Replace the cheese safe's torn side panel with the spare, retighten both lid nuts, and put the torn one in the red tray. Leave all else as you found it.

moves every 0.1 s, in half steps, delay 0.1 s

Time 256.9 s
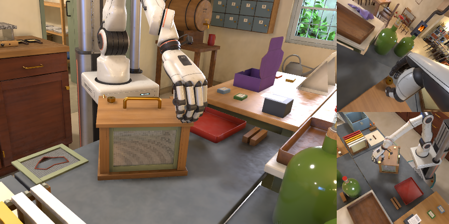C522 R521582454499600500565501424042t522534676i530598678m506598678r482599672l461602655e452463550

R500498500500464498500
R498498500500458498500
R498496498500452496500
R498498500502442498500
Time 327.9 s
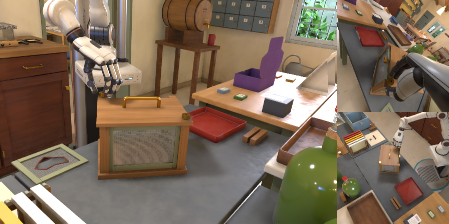C522 R446582494500600498600500498036t522538676i530595678m506595678r482596673l461598655e415472582

R496506502504420500500i500495500m500495500r500495500
R498504502504460502500t500502501i500498500m500495500r500495500l501494500
Rt500499500i500497499m499500500r500495500l500493500
R498500502504500502500t500506498i499492498m500498499l500494500
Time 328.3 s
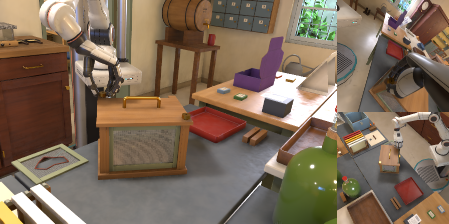C522 R445583493501600498586500551021t522546677i530589678m506587678r482588673l461591655e417482568

Rt501513495i499490497m500497498
Rt501516495i499489497m501496498
R498498502500520500500t501514496
R498498504500562502500t501514496i500488497m500495499r500498500l500499500
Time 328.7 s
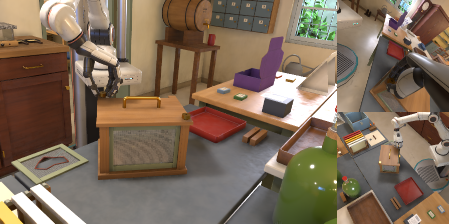C522 R445583493500600500586500551018t522547675i530588678m506586677r482583673l461585655e417482567

R500498504500594502500
R500496502500602500500
R500496502498604500500
R500496502498598502500
